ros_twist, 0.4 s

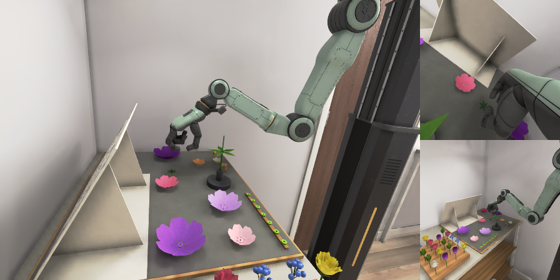R 602 133 107, -1 -1 -100, 92 38 -2, 10, tips 22 36 129, 24 77 131, 8 53 89, -14 49 79. Base. Camera 437 836 391, 9 -95 -31, -99 -13 9

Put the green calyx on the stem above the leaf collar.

twist: {linear: {x: 0.097, y: -0.014, z: -0.116}, angular: {x: 0.01, y: 0.01, z: -0.02}}
gripper: {position: 0.010}
thumb: {thumb_x: 0.000, thumb_y: 0.000, thumb_z: 0.000}
index: {index_x: 0.000, index_y: 0.000, index_z: 0.000}
middle: {middle_x: 0.000, middle_y: 0.000, middle_z: 0.000}
ring: {ring_x: 0.000, ring_y: 0.000, ring_z: 0.000}
cmd_vel: {linear: {x: 0.000, y: 0.000}, angular: {z: 0.000}}
